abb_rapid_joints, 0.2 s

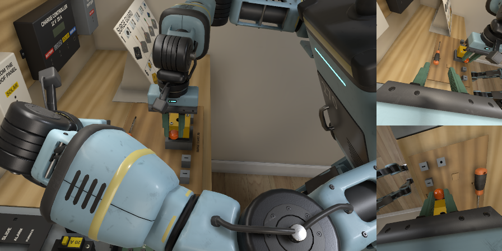R joints 124 10 -95 88 -85 87 -11, 499 8 122, 0 -1 -100, 100 -4 0, 24. L joints 111 31 -68 58 124 -81 113, 647 133 223, -4 -80 -60, -100 4 1, 46. Torso joints 386. Base. Camera 468 561 578, -1 -79 -62, -100 -1 2
T_ROB_R: MoveAbsJ [124.2,10.3,-95.0,87.6,-84.5,86.8,-10.6], vmax, fine, tool0;
T_ROB_R: g_MoveTo 23.8;
T_ROB_L: MoveAbsJ [111.3,30.5,-67.9,57.6,123.9,-80.6,113.2], vmax, fine, tool0;
T_ROB_L: g_MoveTo 46.3;
Set_torso [385.9];
Set_base [0.0,0.0,0.0];

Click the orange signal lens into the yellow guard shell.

T_ROB_R: MoveAbsJ [125.7,16.9,-94.0,93.7,-83.5,88.3,-10.8], vmax, fine, tool0;
T_ROB_R: g_MoveTo 0.0;
Set_base [-0.1,-0.1,0.0];
